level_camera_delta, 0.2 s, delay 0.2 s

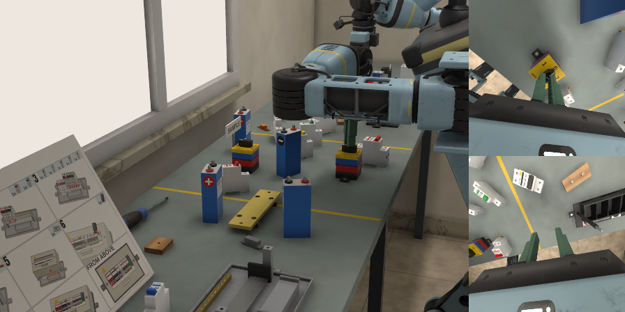R 375 408 1893, -1 100 -1, 45 1 89, 33. L 284 513 1541, -1 100 1, -26 -1 97, 8. Base. Camera 1470, -1 34 94, 100 2 0

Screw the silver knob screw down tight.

R500500500 L502500500498604500492 B500500500
